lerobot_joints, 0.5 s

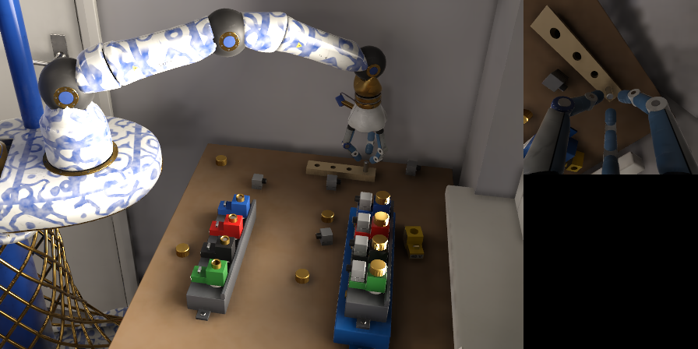R joints -3 69 0 45 3 61 0, 720 52 888, 9 6 -99, 100 3 9, 25, tips 0 -20 147, 17 10 146, -18 10 146. Torso joints 586. Base. Camera 301 -1218 1758, 10 81 -58, 99 -13 0
{"j1.pos": -3.5, "j2.pos": 68.9, "j3.pos": -0.1, "j4.pos": 44.5, "j5.pos": 3.4, "j6.pos": 61.3, "j7.pos": 0.3, "grip.pos": 17, "thumb_x.pos": 0.0, "thumb_y.pos": -20.3, "thumb_z.pos": 146.9, "index_x.pos": 17.5, "index_y.pos": 10.5, "index_z.pos": 146.5, "middle_x.pos": -17.8, "middle_y.pos": 10.3, "middle_z.pos": 146.3, "t1.pos": 585.6, "forward.pos": 0.0, "left.pos": 0.0, "turn_left.pos": 0.0}

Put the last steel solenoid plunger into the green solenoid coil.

{"j1.pos": -3.5, "j2.pos": 70.9, "j3.pos": -0.1, "j4.pos": 44.3, "j5.pos": 3.5, "j6.pos": 59.4, "j7.pos": 0.2, "grip.pos": 17, "thumb_x.pos": 0.0, "thumb_y.pos": -18.8, "thumb_z.pos": 146.9, "index_x.pos": 16.6, "index_y.pos": 9.5, "index_z.pos": 146.4, "middle_x.pos": -16.9, "middle_y.pos": 9.8, "middle_z.pos": 146.3, "t1.pos": 585.7, "forward.pos": 0.0, "left.pos": 0.1, "turn_left.pos": 0.0}
